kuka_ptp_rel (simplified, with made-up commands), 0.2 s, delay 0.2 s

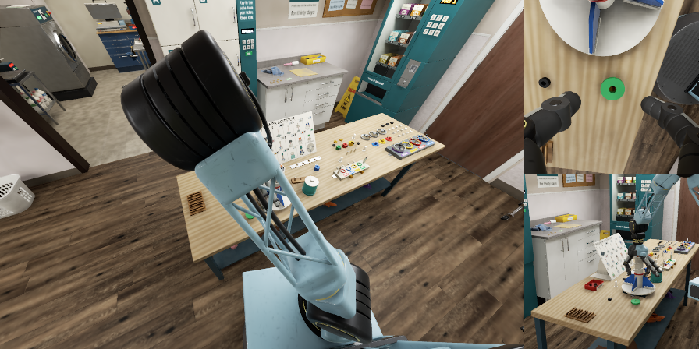R joints -62 32 -55 126 40 42 134, 544 141 180, -1 0 -100, -90 -43 1, 70, tips 0 -48 176, 30 124 158, 0 45 178, -30 122 160. Torso joints 506. Base. Camera 19 192 877, 67 -10 -74, -14 -99 0

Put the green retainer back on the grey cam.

PTP_REL {A1 2.01, A2 3.39, A3 5.06, A4 0.36, A5 4.94, A6 -3.78, A7 -2.36}
GRIP(72.2)
